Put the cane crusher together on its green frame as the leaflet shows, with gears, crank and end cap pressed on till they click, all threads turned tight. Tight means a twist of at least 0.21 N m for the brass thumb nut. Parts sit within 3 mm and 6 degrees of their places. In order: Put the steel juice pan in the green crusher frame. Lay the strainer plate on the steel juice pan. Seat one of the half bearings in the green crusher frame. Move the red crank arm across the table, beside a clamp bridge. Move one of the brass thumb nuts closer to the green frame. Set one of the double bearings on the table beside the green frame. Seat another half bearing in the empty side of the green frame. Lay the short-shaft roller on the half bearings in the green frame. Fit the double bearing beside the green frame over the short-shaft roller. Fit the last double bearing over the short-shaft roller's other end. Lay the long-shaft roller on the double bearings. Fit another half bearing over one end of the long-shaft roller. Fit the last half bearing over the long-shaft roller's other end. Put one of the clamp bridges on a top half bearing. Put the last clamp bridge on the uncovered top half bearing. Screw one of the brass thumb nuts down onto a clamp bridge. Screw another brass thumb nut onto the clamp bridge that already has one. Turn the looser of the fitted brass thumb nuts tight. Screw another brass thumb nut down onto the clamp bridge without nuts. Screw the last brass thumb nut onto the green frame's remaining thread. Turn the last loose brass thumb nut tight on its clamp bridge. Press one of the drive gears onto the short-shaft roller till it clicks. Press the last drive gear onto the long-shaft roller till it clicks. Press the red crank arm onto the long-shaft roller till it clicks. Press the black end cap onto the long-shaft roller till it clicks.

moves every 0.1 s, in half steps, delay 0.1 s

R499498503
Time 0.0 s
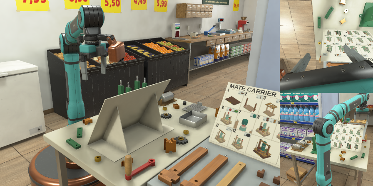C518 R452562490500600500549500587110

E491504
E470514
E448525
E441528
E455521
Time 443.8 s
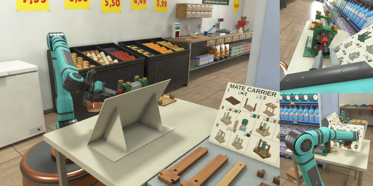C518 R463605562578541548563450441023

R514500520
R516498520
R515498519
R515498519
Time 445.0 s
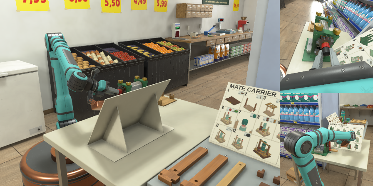C518 R467605567578540548563450440023

R499502501
R496502498
R494502497
hold
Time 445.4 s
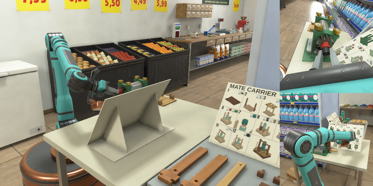C518 R467605567578540548563450440023

hold
hold
R494502497500500500515
hold
hold
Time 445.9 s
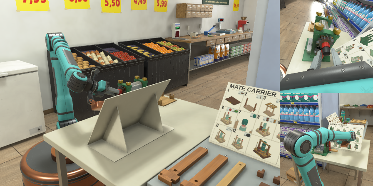C518 R466606567578540548563450440038

hold
R499496501
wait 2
R487492495
R475484488
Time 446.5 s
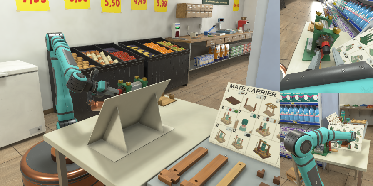C518 R466606566578540548563450440038

R459464478
R451444472
R444420468
R444406468
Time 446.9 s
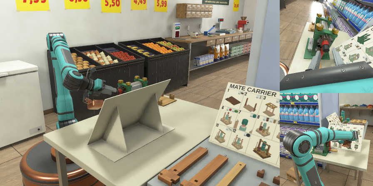C518 R461602563578540548562450440038

R452412473
R464430479
R478456488
hold
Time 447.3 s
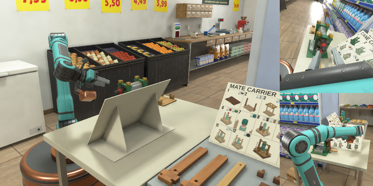C518 R454590559578540548562450440038

hold
hold
hold
hold
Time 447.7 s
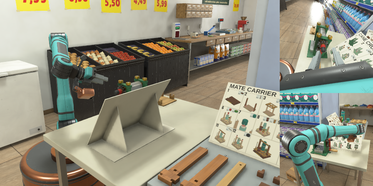C518 R453586558578540548563450440038

hold
hold
hold
hold
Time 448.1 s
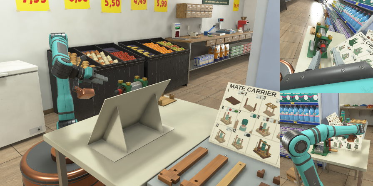C518 R453586558578540548563450440038

hold
hold
hold
hold
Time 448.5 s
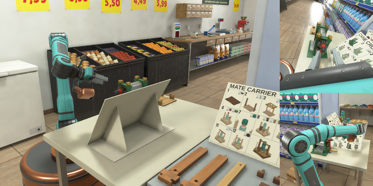C518 R453586558578540548563450440038

done
